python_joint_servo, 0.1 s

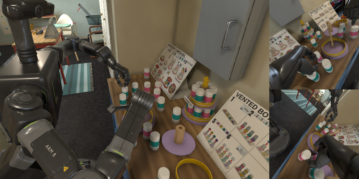R joints 71 57 -61 115 103 -73 -37, 392 -156 146, 0 0 -100, 0 100 0, 36, tips 15 12 125, 15 82 125, 6 44 75, -10 40 66, -22 40 60. L joints 85 75 -84 130 72 -44 37, 416 188 151, 1 -26 -96, -88 46 -13, 14, tips 15 -32 124, 24 -61 126, 6 -62 126, -10 -40 66, -21 -39 59. Torso joints 236. Base. Camera 277 -700 675, 20 82 -53, 97 -24 -2
right.servo_j([1.238, 0.997, -1.061, 2.015, 1.804, -1.268, -0.645])
right.gripper.move(0.036)
right.move_thumb(0.015, 0.012, 0.125)
right.move_index(0.015, 0.082, 0.125)
right.move_middle(0.006, 0.044, 0.075)
right.move_ring(-0.010, 0.040, 0.066)
right.move_little(-0.022, 0.040, 0.060)
left.servo_j([1.482, 1.313, -1.465, 2.274, 1.253, -0.764, 0.647])
left.gripper.move(0.014)
left.move_thumb(0.015, -0.032, 0.124)
left.move_index(0.024, -0.061, 0.126)
left.move_middle(0.006, -0.062, 0.126)
left.move_ring(-0.010, -0.040, 0.066)
left.move_little(-0.021, -0.039, 0.059)
torso.move(0.236)
base.move(0.000, 0.000, 0.000)

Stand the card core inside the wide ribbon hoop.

right.servo_j([1.238, 0.997, -1.061, 2.016, 1.803, -1.268, -0.645])
right.move_thumb(0.015, 0.012, 0.124)
right.move_index(0.016, 0.082, 0.125)
right.move_middle(0.006, 0.043, 0.074)
right.move_ring(-0.010, 0.040, 0.067)
right.move_little(-0.021, 0.040, 0.060)
left.servo_j([1.462, 1.452, -1.446, 2.220, 1.411, -0.739, 0.581])
left.move_thumb(0.015, -0.033, 0.124)
left.move_index(0.024, -0.062, 0.126)
left.move_little(-0.022, -0.039, 0.059)
